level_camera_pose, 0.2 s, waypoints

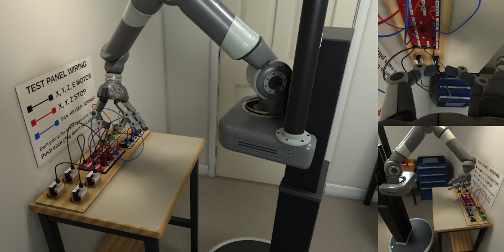R -301 517 1004, -10 94 -33, 96 0 -27, 16, tips 0 -21 158, 30 125 157, 0 19 160, -30 124 157. Base. Camera 694, 0 45 89, 100 1 0
R425629501490594467596500473016t500500500i500500500m500500500r500500500 B500500500

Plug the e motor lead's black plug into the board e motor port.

R435622501494596472596498473016i500500501m500501500 B501500500
